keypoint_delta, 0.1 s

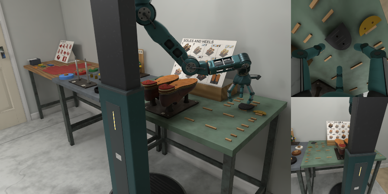R 511 490 1184, 0 100 0, -46 0 -89, 87, tips 0 -52 153, 45 26 152, -45 26 152. Base. Camera 553, -2 35 94, 100 6 0

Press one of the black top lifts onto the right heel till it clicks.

R515507501506501501494501497t500498500i500500500m499501500 B500500500
